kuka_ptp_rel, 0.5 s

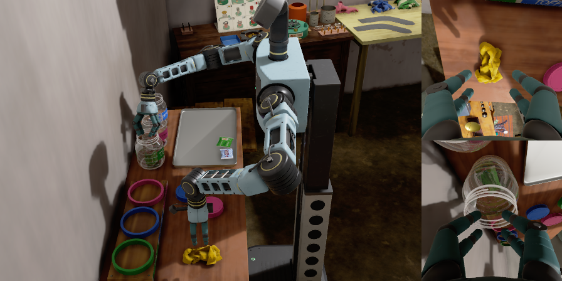R joints 62 36 -67 73 -93 69 42, 580 -136 166, 10 44 -89, -97 23 0, 33, tips 19 -25 131, 19 24 131, -19 25 131, -19 -25 131. L joints 56 91 -85 121 -106 65 -52, 334 383 115, 0 0 -100, 6 -100 0, 66, tips 19 41 131, 19 -41 131, -19 -41 131, -19 41 131. Torso joints 877. Base. Camera 204 1459 1272, 6 -81 -59, -100 -3 -6

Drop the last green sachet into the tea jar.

R: PTP_REL {A1 0.55, A2 5.78, A3 -0.15, A4 10.36, A5 -0.82, A6 2.81, A7 6.05}
R: GRIP(32.4)
R: SET_thumb({thumb_x 0.0, thumb_y 1.2, thumb_z -0.2})
R: SET_middle({middle_x 0.0, middle_y -1.2, middle_z -0.2})
R: SET_ring({ring_x 0.0, ring_y 1.0, ring_z 0.0})
L: PTP_REL {A1 -0.01, A2 0.07, A3 0.00, A4 0.11, A5 -0.04, A6 -0.01, A7 0.05}
L: GRIP(66.8)
